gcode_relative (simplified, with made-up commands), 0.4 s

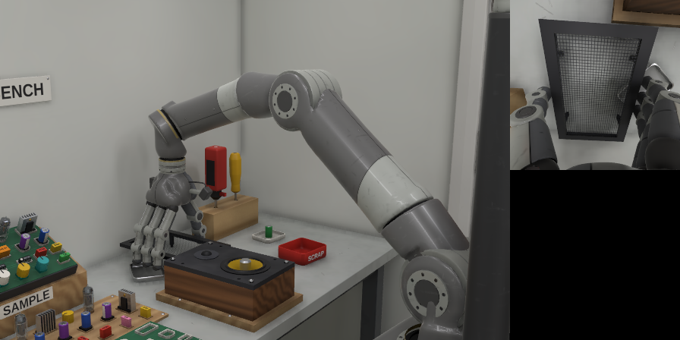R 748 -52 834, 0 -1 -100, -13 99 -1, 152, tips 0 -90 175, 30 88 178, 0 88 178, -30 88 178. Base. Camera -342 869 1341, 66 -72 -23, -74 -68 1

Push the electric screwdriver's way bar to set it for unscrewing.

G91 G1 X0.1 Y0.0 Z14.4
